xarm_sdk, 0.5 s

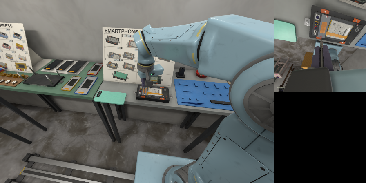R 383 213 101, 1 0 -100, 43 -90 0, 7. Base. Head 8 46. Camera 20 196 427, 69 10 -72, 14 -99 0
arm.set_servo_cartesian([383.4, 213.3, 100.8, 179.7, -0.4, 25.5])
arm.set_gripper_position(82)
base.move(0.0, 0.0, 0.0)
head.move(8.1, 46.0)

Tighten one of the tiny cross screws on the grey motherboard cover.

arm.set_servo_cartesian([381.0, 210.7, 101.2, 179.8, -0.3, 81.6])
arm.set_gripper_position(6)
base.move(0.0, -0.1, 0.0)
